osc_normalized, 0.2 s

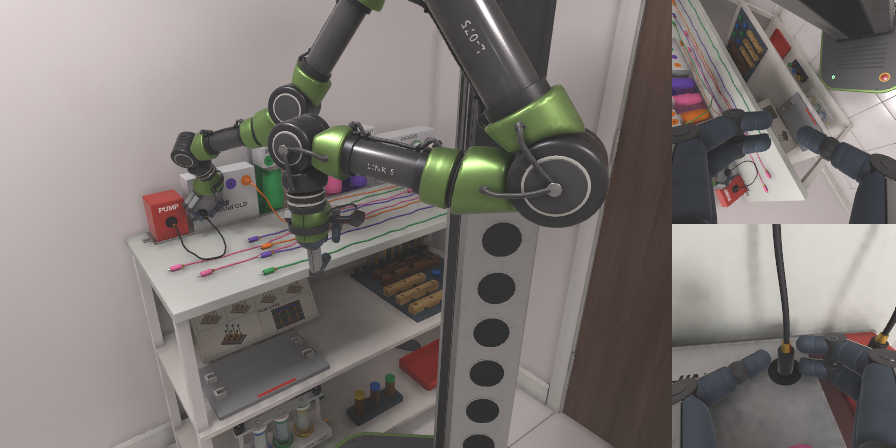R 607 -409 55, 27 -7 -96, 69 71 14, 22, tips 0 -20 129, 12 19 131, -12 19 131. L 171 91 208, -14 -62 -77, 11 76 -64, 21, tips 0 20 130, 12 -18 131, -12 -18 131. Base. Camera 70 847 591, 11 -91 -40, -99 -10 -4

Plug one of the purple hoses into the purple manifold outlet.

[-0.033, 0.037, 0.079, 0.000, 0.001, 0.094, 0.65, 0.000, 0.000, 0.000, 0.000, 0.000, 0.000, 0.000, 0.000, 0.000, 0.000, 0.000, 0.000, 0.000, 0.000, 0.000, 0.67, 0.000, 0.000, 0.000, 0.000, 0.000, 0.000, 0.000, 0.000, 0.000, 0.000, 0.000, 0.000]
